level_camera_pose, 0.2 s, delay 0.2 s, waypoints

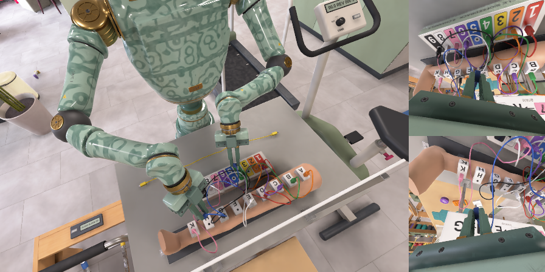R -56 574 110, 36 85 -39, 58 13 80, 11. L 55 639 292, 9 79 -61, 99 -14 -3, 11. Base. Camera 825, -7 84 54, 100 9 0
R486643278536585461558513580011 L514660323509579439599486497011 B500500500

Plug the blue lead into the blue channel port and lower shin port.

R487664277548573451570502571000 L514679324511566426599499514000
